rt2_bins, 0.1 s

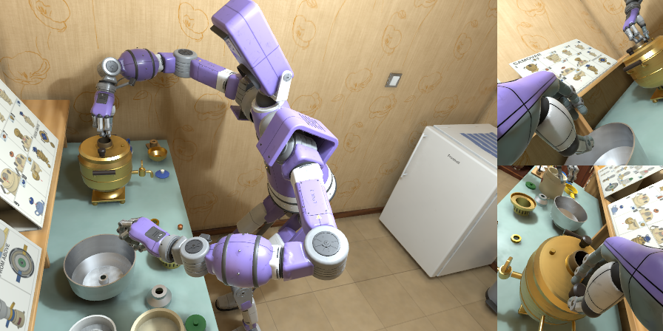R 560 -257 246, 0 0 -100, 31 95 0, 19, tips 15 29 124, 24 61 125, 6 64 125, -10 40 66. L 509 233 201, 46 -45 -77, -54 54 -64, 34, tips 15 -23 124, 24 -71 125, 6 -71 125, -10 -40 66. Base. Camera 527 893 909, -35 -75 -56, -93 32 16

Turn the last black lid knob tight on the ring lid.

0 128 128 128 128 128 128 248 128 128 128 128 128 128 128 128 128 128 128 128 128 128 128 128 128 128 166 128 128 128 128 128 128 128 128 128 128 128 128 128 128 128
